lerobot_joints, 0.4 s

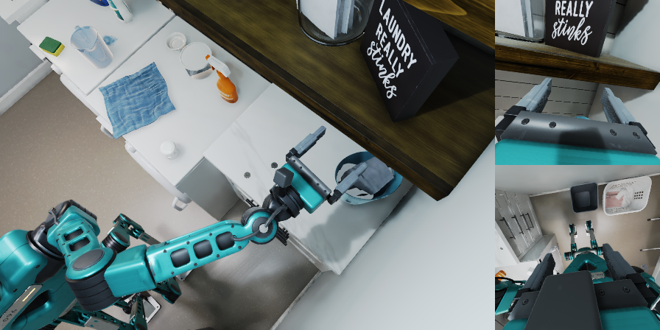R joints 160 -3 -125 58 -15 107 -131, 347 11 451, 0 0 -100, 0 -100 0, 94. L joints 130 3 116 73 112 -22 -67, 468 713 429, 14 99 -1, 99 -14 0, 94. Torso joints 136. Camera 536 469 1030, -30 18 -94, 76 64 -12
{"right_j1.pos": 160.2, "right_j2.pos": -3.0, "right_j3.pos": -124.8, "right_j4.pos": 58.0, "right_j5.pos": -15.2, "right_j6.pos": 107.4, "right_j7.pos": -130.7, "right_grip.pos": 100, "left_j1.pos": 130.3, "left_j2.pos": 2.5, "left_j3.pos": 116.4, "left_j4.pos": 72.5, "left_j5.pos": 111.7, "left_j6.pos": -22.0, "left_j7.pos": -67.3, "left_grip.pos": 100, "t1.pos": 136.4}

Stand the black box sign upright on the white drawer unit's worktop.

{"right_j1.pos": 160.2, "right_j2.pos": -2.8, "right_j3.pos": -124.8, "right_j4.pos": 58.6, "right_j5.pos": -15.3, "right_j6.pos": 106.9, "right_j7.pos": -130.5, "right_grip.pos": 100, "left_j1.pos": 130.0, "left_j2.pos": 2.3, "left_j3.pos": 116.2, "left_j4.pos": 73.1, "left_j5.pos": 111.0, "left_j6.pos": -21.8, "left_j7.pos": -66.0, "left_grip.pos": 100, "t1.pos": 164.4}
